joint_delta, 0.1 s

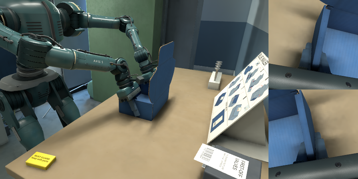R joints 77 4 -102 70 56 -65 76, 568 28 824, 44 2 -90, 2 -100 -1, 10. L joints 87 45 -115 92 58 -47 66, 569 258 826, 47 2 -88, 2 -100 -1, 10. Torso joints 393. Base. Camera 856 -584 1210, -41 82 -39, 89 46 2

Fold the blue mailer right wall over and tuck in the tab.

R484499474507433529548499 L493496499495484503514499 T498 B500500500
